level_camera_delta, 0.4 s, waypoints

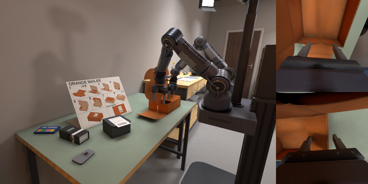R 300 339 1278, -11 99 -3, 59 9 80, 70. L 165 322 1071, 0 100 1, 81 0 -58, 74. Base. Camera 415, 1 23 97, 100 -2 0

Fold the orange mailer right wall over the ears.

R501526522515501505439 L501510498500500500501 B500500500
